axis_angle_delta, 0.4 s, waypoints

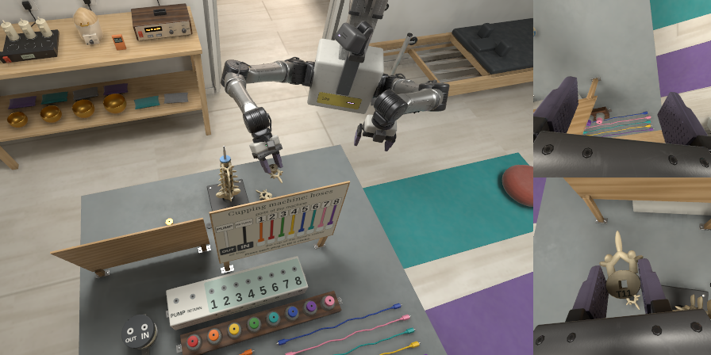R 675 -240 306, 52 48 -71, 67 -75 -1, 37. L 560 80 393, 0 0 -100, 0 100 0, 94. Base. Camera 1340 -191 1258, -54 -5 -84, -18 98 5

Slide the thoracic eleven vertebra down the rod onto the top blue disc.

right position: 0.0 -6.8 9.8; rotation: -0.04 0.02 -1.00 9.2; gripper: 2.7
base: 0.0 0.0 0.0
